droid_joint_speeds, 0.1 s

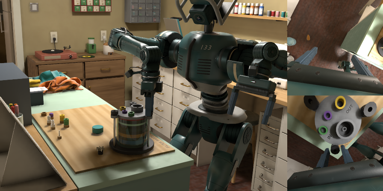R joints 103 3 -98 79 -76 85 -49, 449 62 168, 0 1 -100, -82 -57 0, 37. L joints 130 97 -108 127 -91 92 -150, 359 407 220, 34 0 -94, -1 -100 0, 110. Torso joints 354. Base. Camera 1332 928 575, -67 -69 -27, -72 70 2

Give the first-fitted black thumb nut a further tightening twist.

[0.00, -0.01, 0.00, -0.01, 0.00, 0.00, -0.01, 0.84, 0.00, 0.00, 0.00, -0.01, 0.00, 0.00, 0.00, 0.00, 0.000, 0.000, 0.000, 0.00]
